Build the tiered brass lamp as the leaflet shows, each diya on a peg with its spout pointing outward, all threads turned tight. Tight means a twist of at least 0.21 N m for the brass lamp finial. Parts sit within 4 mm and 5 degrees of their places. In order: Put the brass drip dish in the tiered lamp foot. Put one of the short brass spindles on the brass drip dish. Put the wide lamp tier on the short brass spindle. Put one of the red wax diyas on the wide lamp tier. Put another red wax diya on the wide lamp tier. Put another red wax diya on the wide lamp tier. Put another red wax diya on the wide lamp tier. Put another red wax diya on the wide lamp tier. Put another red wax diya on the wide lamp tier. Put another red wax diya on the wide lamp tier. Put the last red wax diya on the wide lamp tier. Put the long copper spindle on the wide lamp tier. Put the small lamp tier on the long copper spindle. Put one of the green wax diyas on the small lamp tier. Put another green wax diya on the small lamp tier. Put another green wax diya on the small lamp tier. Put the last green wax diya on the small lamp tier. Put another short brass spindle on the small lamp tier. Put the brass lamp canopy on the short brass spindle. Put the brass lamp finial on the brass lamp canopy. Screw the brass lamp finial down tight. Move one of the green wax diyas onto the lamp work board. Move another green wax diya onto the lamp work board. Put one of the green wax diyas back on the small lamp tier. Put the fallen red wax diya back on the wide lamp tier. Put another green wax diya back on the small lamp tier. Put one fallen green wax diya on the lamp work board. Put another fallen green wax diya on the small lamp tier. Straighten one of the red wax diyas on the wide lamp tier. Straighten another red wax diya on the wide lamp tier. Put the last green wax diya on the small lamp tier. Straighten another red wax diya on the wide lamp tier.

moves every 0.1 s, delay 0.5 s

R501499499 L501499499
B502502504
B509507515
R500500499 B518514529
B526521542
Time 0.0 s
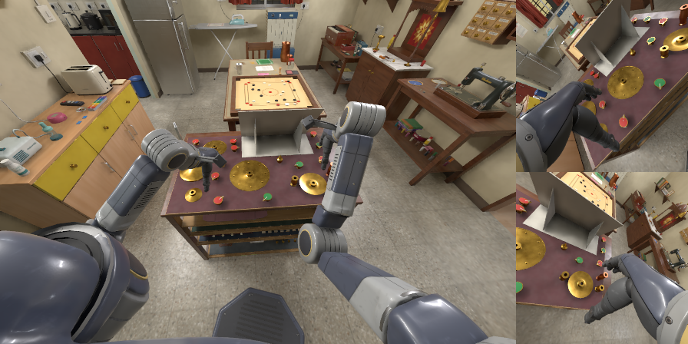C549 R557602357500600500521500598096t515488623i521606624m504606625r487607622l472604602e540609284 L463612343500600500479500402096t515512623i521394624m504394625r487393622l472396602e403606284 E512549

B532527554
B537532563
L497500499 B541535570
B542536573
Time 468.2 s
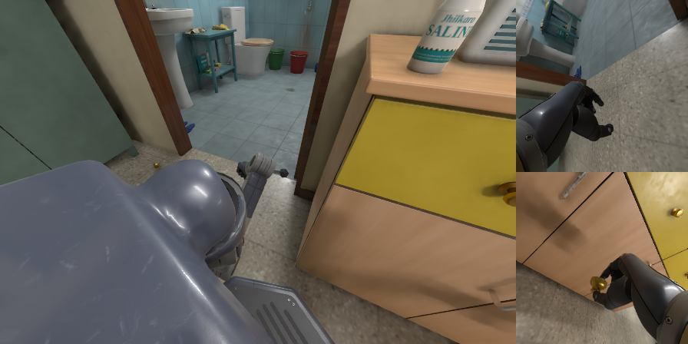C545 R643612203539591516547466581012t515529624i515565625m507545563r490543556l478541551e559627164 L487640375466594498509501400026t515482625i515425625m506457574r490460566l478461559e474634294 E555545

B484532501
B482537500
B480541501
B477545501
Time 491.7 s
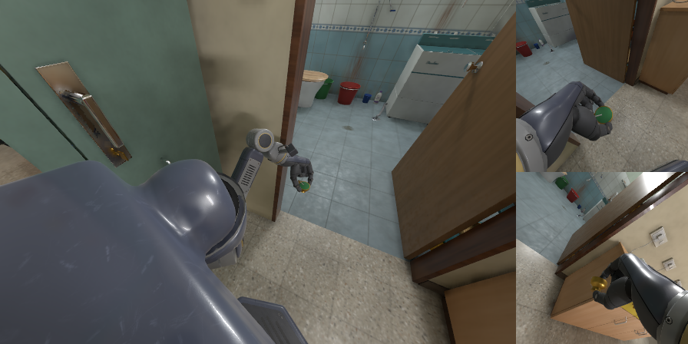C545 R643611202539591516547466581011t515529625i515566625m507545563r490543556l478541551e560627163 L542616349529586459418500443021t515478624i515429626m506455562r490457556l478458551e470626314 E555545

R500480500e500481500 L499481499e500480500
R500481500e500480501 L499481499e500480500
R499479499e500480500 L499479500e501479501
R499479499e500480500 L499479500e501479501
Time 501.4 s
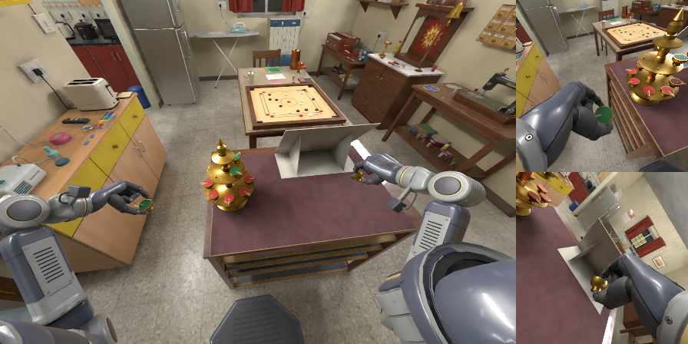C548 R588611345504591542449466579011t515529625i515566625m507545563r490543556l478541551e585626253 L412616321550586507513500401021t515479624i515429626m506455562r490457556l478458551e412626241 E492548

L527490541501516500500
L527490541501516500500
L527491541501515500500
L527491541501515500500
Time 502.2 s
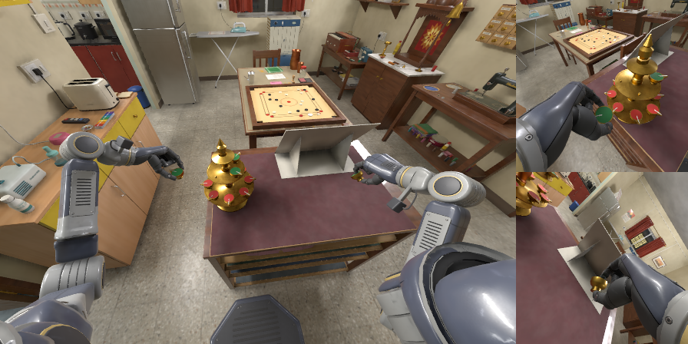C548 R588611345504591542449466579011t515529625i515566625m507545563r490543556l478541551e585626253 L432609352548586486472500404021t516478624i515429626m506455562r490457556l478458551e401610267 E492548

L530501507500508500500e515488515
L527504495500505500500e507501503
L521506489
L515506488
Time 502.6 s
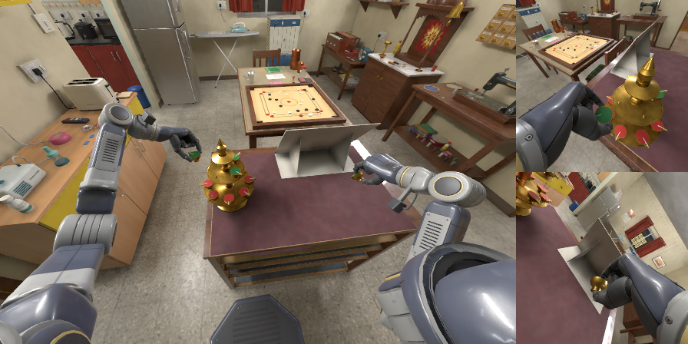C548 R588611344504591542449466579011t515529625i515566625m507545563r490543556l478541551e585626252 L446606370543586474449500414021t515479624i515429626m506455562r490457556l478458551e409591290 E492548

L507503492
hold
L500499499
hold
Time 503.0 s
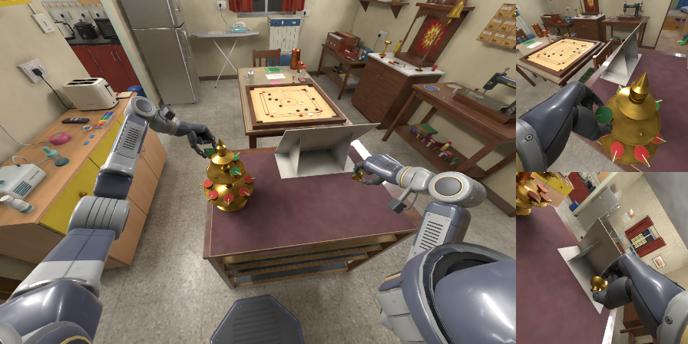C548 R588611344503591542449466579011t515529625i515566625m507545563r490543556l478541551e584626252 L457607371541586470441500419021t515479624i515429626m506455562r490457556l478458551e413589294 E492548

hold
hold
L499499497
L498499497
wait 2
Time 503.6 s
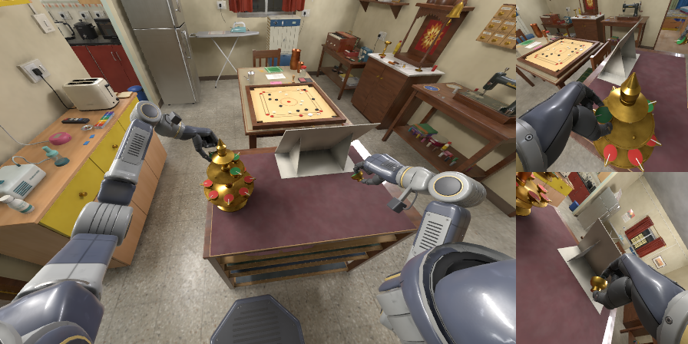C548 R588611345504591542449466579011t515529625i515566625m507545563r490543556l478541551e585626252 L460608369541586471442500419021t515479624i515429626m506455562r490457556l478458551e413593293 E492548

hold
L500504500501499500500
L501509501501498500500
L501511500
L500509499t501490498i502511497
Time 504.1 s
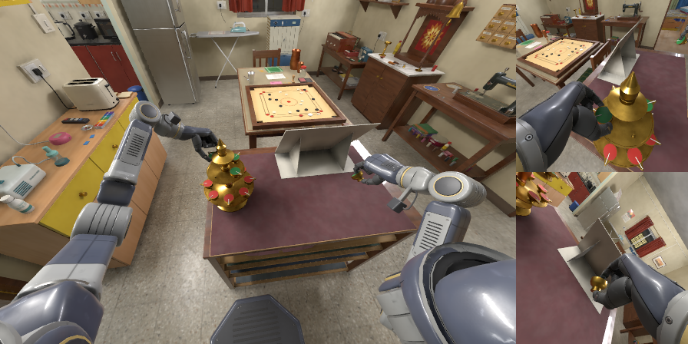C548 R588611345504591542449466579011t515529625i515566625m507545563r490543556l478541551e585626252 L459608369541586471442500419021t515479624i515429626m506455562r490457556l478458551e413593292 E492548

L499506499t500497499i500504499
Lt500501500i500499500
Lt500502500i500497500
Lt500503500i500496500
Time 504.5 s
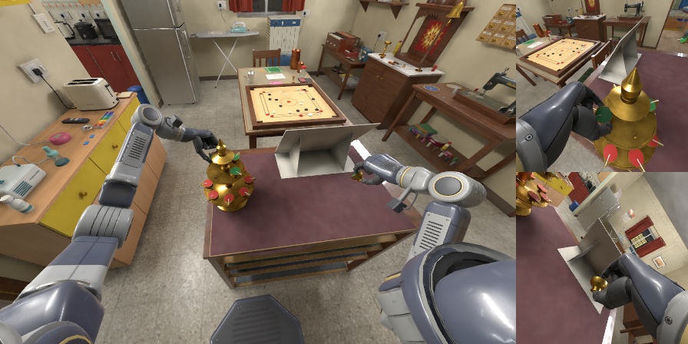C548 R588611345504591542449466579011t515529625i515566625m507545563r490543556l478541551e585626252 L460611369541587472443501418021t515479624i515429626m506455562r490457556l478458551e413594292 E492548

Lt500504500i500496500
Lt500506500i500493500m500501505r500502504l500502503
Lt500504500i500495500m500502507r500501504l500501503
Lt500502500m500501508r500502507l501502506
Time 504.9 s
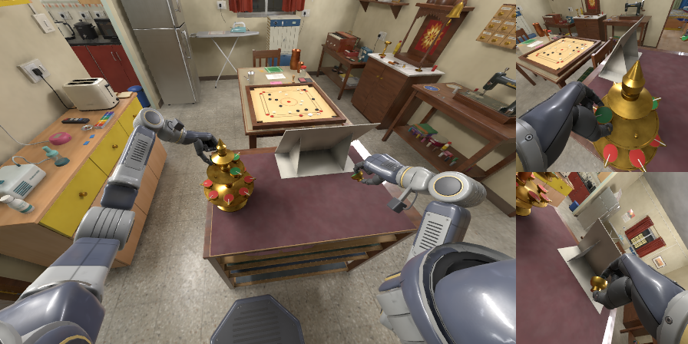C548 R588611345504591542449466579011t515529625i515566625m507545563r490543556l478541551e585626252 L460613369541587472443501418024t515481624i515428626m506455562r490457556l478458551e413595291 E492548

Lm500500507r500500504l501501503
Lm500500505
Lr500500502l500500502
hold
Lm500500501r500500502
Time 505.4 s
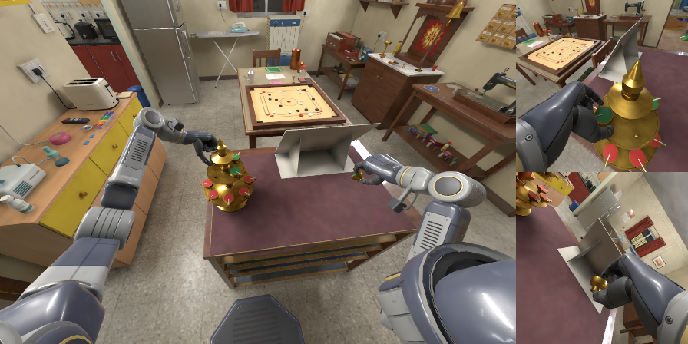C548 R588611345504591542449466579011t515529625i515566625m507545563r490543556l478541551e585626252 L460613369541587472443501418032t515486624i515421625m506456568r490458559l478459553e413595291 E492548

Lr500500502l500500502
L499498499
L494493503r500501501
L487489509r500501501l501501501
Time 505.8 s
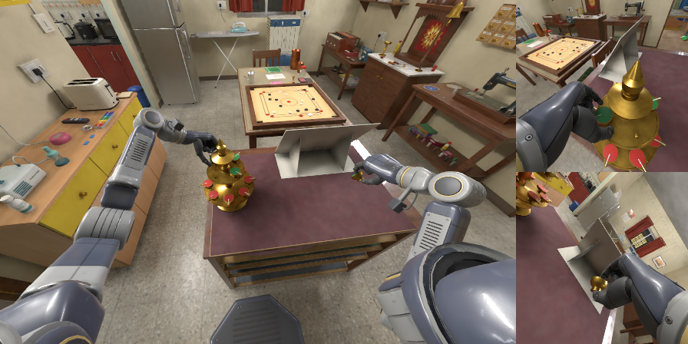C548 R588611345504591542449466579011t515529625i515566625m507545563r490543556l478541551e585626252 L460613369541587472443501418033t515486624i515421625m506457573r490459563l478460557e413595291 E492548

L478493516
L471501520
L474515519501502502500
L480527514502504504500
L491535505503504504500
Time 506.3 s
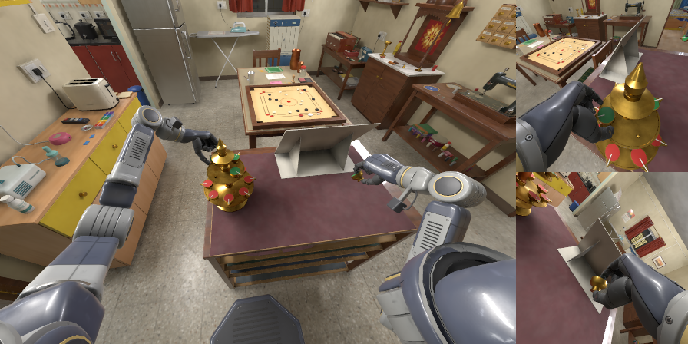C548 R588611345504591542449466579011t515529625i515566625m507545563r490543556l478541551e585626252 L458611371541587472443501418033t515486624i515421625m506457574r490459566l478460559e413594292 E492548

L501537498504504504500
L509532491503503503500
L514522487502502502500
L516516485
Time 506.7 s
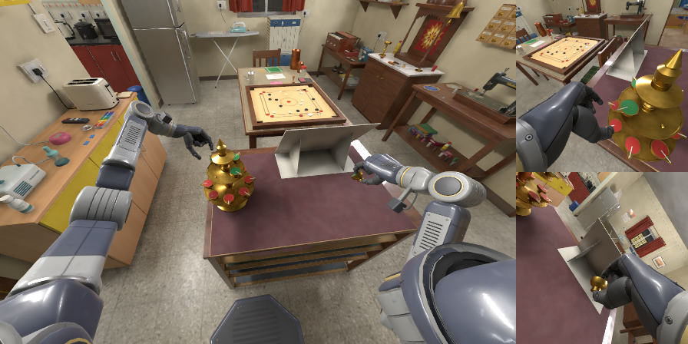C548 R588611345504591542449466579011t515529625i515566625m507545563r490543556l478541551e585626252 L448615379539587472441500419033t515486624i515421625m506457574r490460566l479461560e415584298 E492548

L516511486
L510505491
Rt502515495 L503501496
hold
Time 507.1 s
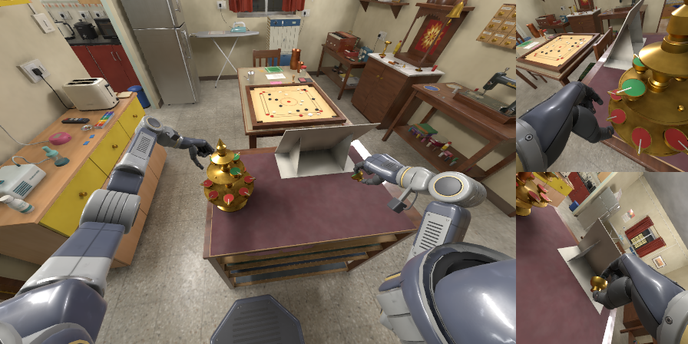C548 R588611344504591542449466579011t515529625i515566625m507545563r490543556l478541551e585626252 L448629378534590473437500422033t515486624i515421625m506457574r490460566l479461560e418587297 E492548

hold
L499503499
L499507499
L499508499
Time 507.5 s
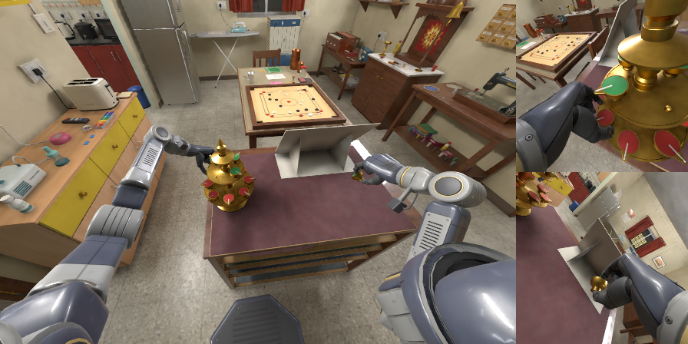C548 R588611345504591542449466579011t515529625i515566625m507545563r490543556l478541551e585626252 L454633374533591474437501423033t515486624i515421625m506457574r490460566l479461560e418596293 E492548

L500507499
L500504499
hold
hold
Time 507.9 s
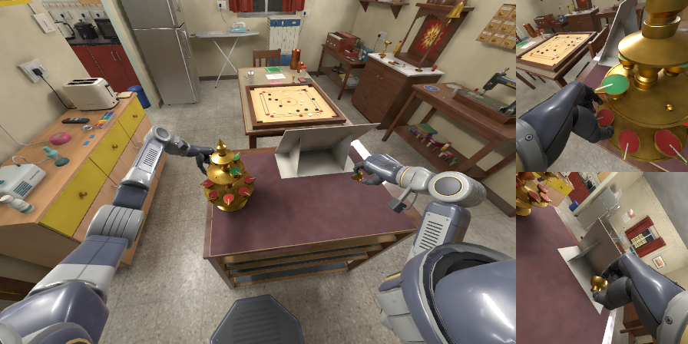C548 R588611345504591542449466579011t516529624i515566625m507545563r490543556l478541551e585626252 L454635374533591474437500423033t515486624i515421625m506457574r490460566l479461560e418597293 E492548

Lt500496500i500504500
Lt500495500i500505500
Lt500495500i500505500
Lt500496500i500506500
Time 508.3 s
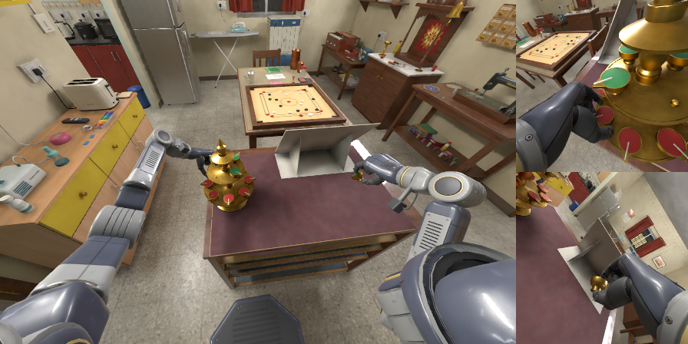C548 R588611344504591542449466579011t516529624i515566625m507545563r490543556l478541551e585626252 L454637374533591474437500423033t515486624i515421625m506457574r490460566l479461560e418597293 E492548

Lt500496500i500505500
Li500506500
Lt500501500i500502500
Lt500495499i501506499m500500499r500500499l500500499
Lt501490498i502510497m500500497r500500497l500500497
Lt501486498i502513497l501500497
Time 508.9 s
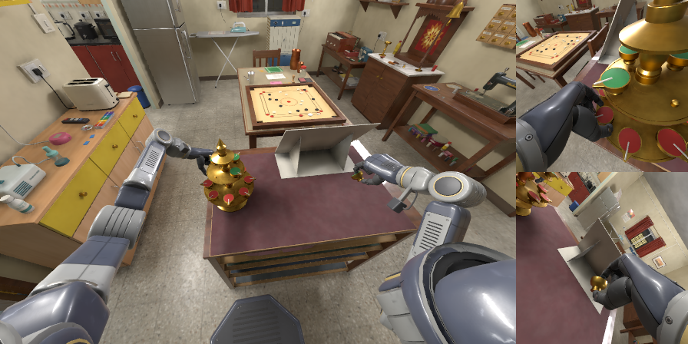C548 R588611344504591542449466579011t516529624i515566625m507545563r490543556l478541551e585626252 L454637374533591474437500423025t515481624i515426625m506457574r490460566l479461560e418597293 E492548

Lm500500497r500500497
L500499498500499500500t501486498m500500497r500500497l501499497e497498499
L500499498500497500500m500500497
L499500498500496500500i501513497m500500497r500500497
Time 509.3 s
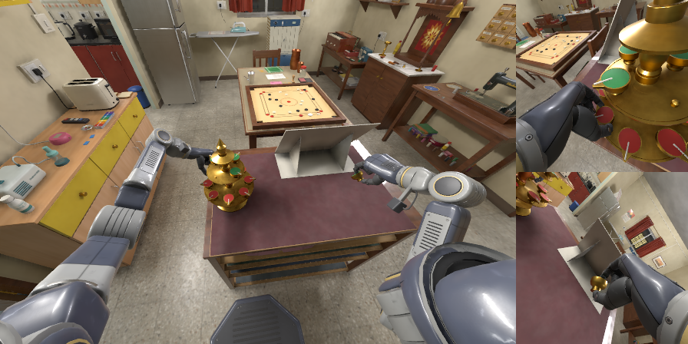C548 R588611345504591542449466579011t516529624i515566625m507545563r490543556l478541551e585626252 L454637374533591474437500423023t515481624i515429626m506457574r490460566l479461559e418597293 E492548

L499499498500497500500m500500497r500500497l500500498
Rt501514496 L499499499500497500500
L500500499500497500500t502488497m500500497r500499497l500500498
L500500498500497500500
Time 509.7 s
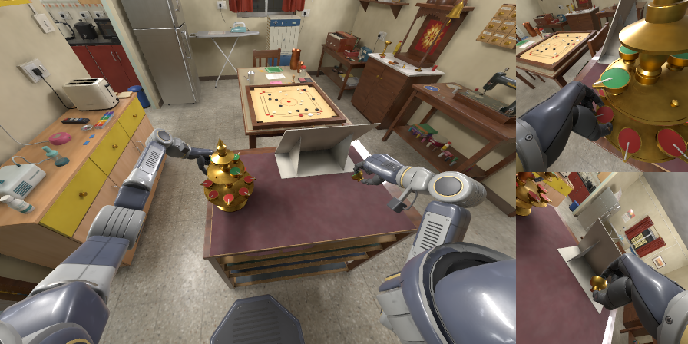C548 R588611344504591542449466579011t516529624i515566625m507545563r490543556l478541551e585626252 L454637374533591474437500422021t515479624i515430625m507457570r490460562l479461556e418597292 E492548

L499499498500497500500t501491498i501510498
Lt500497500i500503500m500500501r500500501
Lt500501500i500499500r500501501l500500501
Lt499502500i500498500
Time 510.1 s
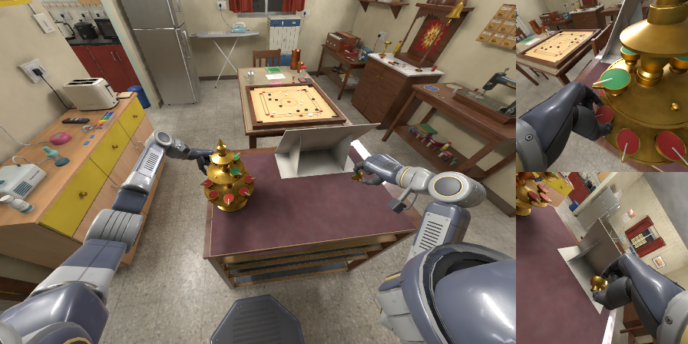C548 R588611345504591542449466579011t516529624i515566625m507545563r490543556l478541551e585626252 L454637374534591475441500419021t515479624i515429625m507456567r491460559l479460554e417599291 E492548

Lt500503500i500497500m500500501
Lt500504500i500496500
Lt500505500i500494500m500500504r500500502l500500502
Lt500503500m500500506r499499505l501502503
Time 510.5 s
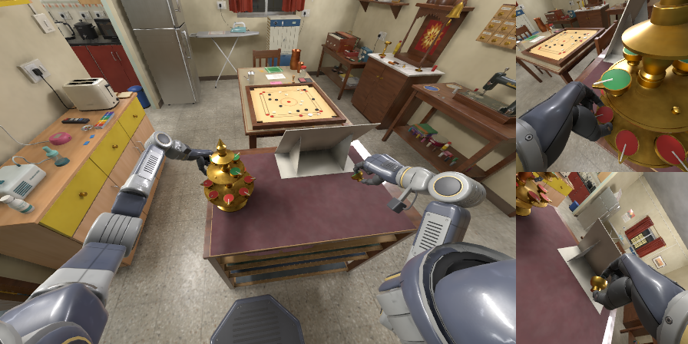C548 R588611345504591542449466579011t516529624i515566625m507545563r490543556l478541551e585626252 L453637374535591476444500417022t515480624i514429625m507457565r491459558l479460552e416600289 E492548

Lm500500506l500501505
Lm500500504r500500504
Lm500500502r500500502l500499503
Lr500500502
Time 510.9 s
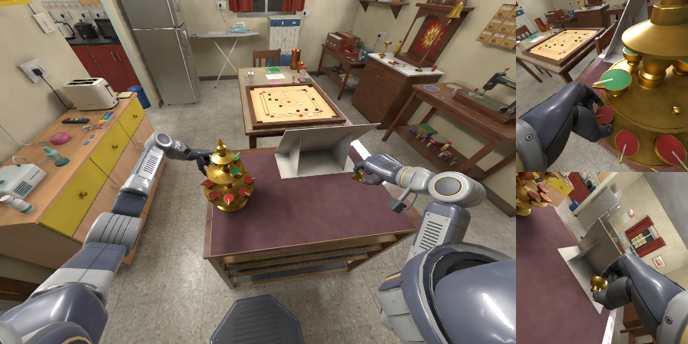C548 R588611345504591542449466579011t516529624i515566625m507545563r490543556l478541551e585626252 L453637374535591476444500417028t515483624i514425625m507457566r491460559l479460553e416600289 E492548

Lm500500501r500500502
hold
hold
L496491501
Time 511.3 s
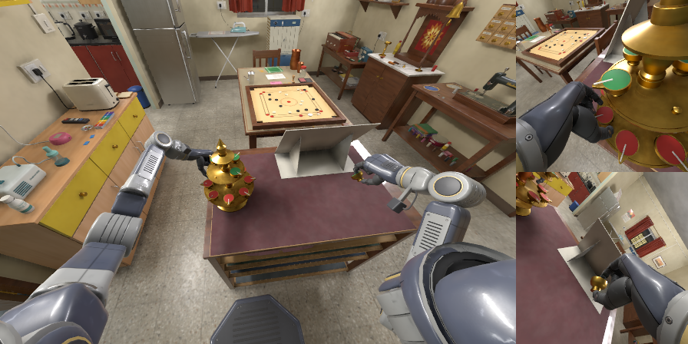C548 R588611345504591542449466579011t516529624i515566625m507545563r490543556l478541551e585626252 L453637374535591476444500417032t515486624i514421625m507457573r490460564l478461558e416600289 E492548

L491483504500499500500
L482480508500496499500
L476483508499492498500
L477487501499488499500
Rt500514496 L482492491500486499500
L486496483500484499500
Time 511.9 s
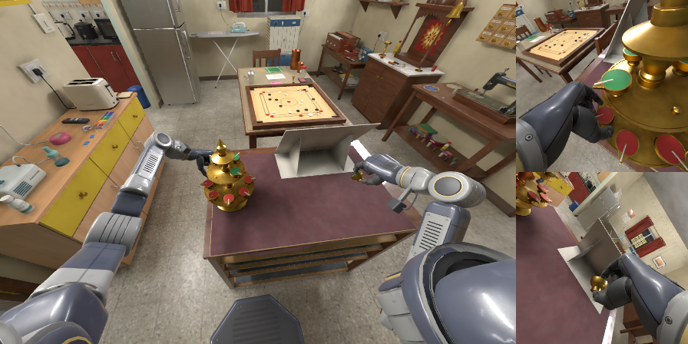C548 R588611345504591542449466579011t516529624i515566625m507545563r490543556l478541551e585626252 L453636375535591476444500417032t515486624i514421625m507457574r490460566l479461559e416599290 E492548

L489498479500482499500
L490498478500481499500e490524469
L491498478499482499500
L492498479499482499500
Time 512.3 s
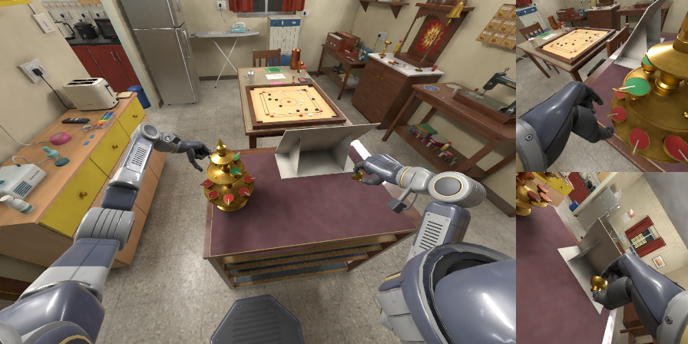C548 R588611344504591542449466579011t516529624i515566625m507545563r490543556l478541551e585626252 L444628377539590481456500410032t515486624i514421625m507457574r490460566l479461559e411599287 E492548

L493499479500482499500
L495499479500482500500
L497498479500482500500
L500499479500482499500
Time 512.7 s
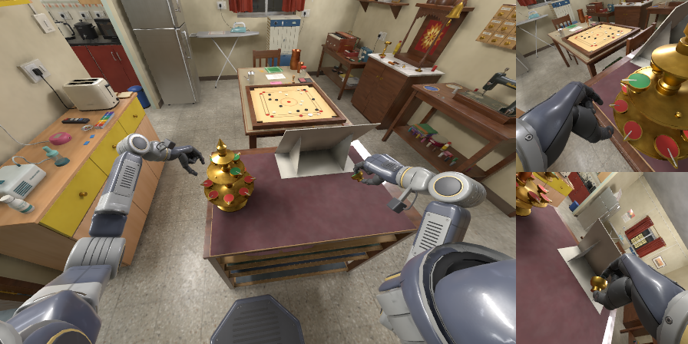C548 R588611345504591542449466579011t515529624i515566625m507545563r490543556l478541551e585626253 L439627369545589492482501402032t515486624i514421625m507457574r490460566l479461559e407610273 E492548

L502500480499482499500
L504500480499482500500
L507500480500482500500
L509500481500482500500
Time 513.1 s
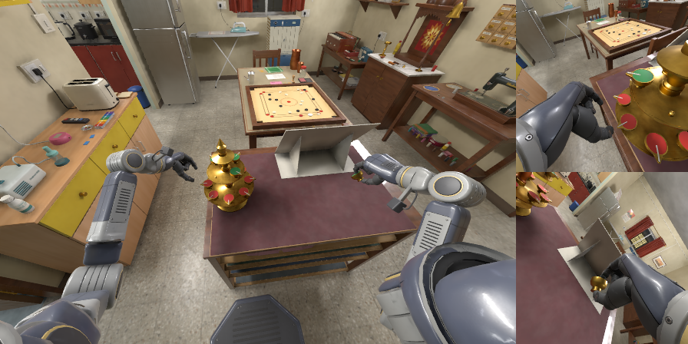C548 R588611345504591542449466579011t515529624i515566625m507545563r490543556l478541551e585626253 L436627362546589503506500400032t515486624i514421625m507457574r490460566l479461559e409617264 E492548

L511500481500482500500
L513501481500482500500e517509489
L514501481500482500500e516507491
L514501481499482500500e516506493
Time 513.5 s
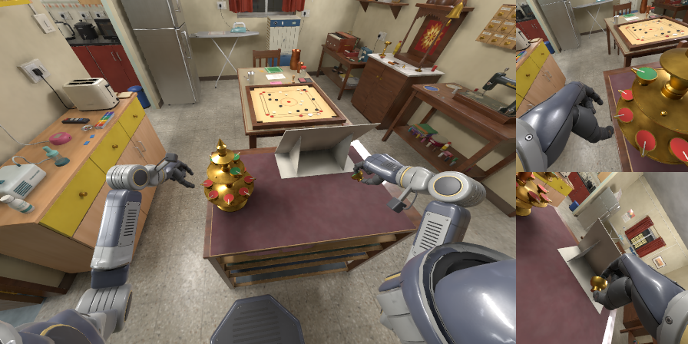C548 R588611345504591542449466579011t515529624i515566625m507545563r490543556l478541551e585626253 L437627354544588516534500406032t515486624i514421625m507457574r490460566l479461559e415624255 E492548

L515501482499482500500e514504496
L516503486500483500500e510502500
L516504491500485500500
L517507499500489500500
